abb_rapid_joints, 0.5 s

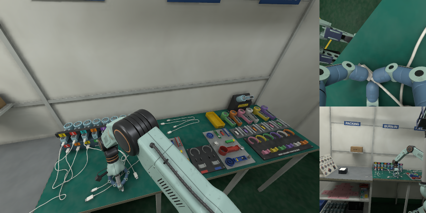R joints -21 52 81 10 68 18, 391 220 5, -52 2 -86, 86 -4 -52, 10, tips 0 -15 132, 8 4 133, -13 7 132. Torso joints 266. Base. Camera 50 169 731, 71 -38 -59, -47 -88 0
MoveAbsJ [-21.1,52.0,81.4,9.8,67.8,18.0], vmax, fine, tool0;
g_MoveTo 9.8;
Set_thumb [0.0,-15.5,132.3];
Set_index [7.7,4.4,133.0];
Set_middle [-12.6,7.0,132.3];
Set_torso [266.3];
Set_base [0.0,0.0,0.0];

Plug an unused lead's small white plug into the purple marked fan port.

g_MoveTo 0.0;
Set_thumb [0.0,-7.2,128.1];
Set_index [-1.9,-1.4,125.5];
Set_middle [-2.8,2.1,126.2];
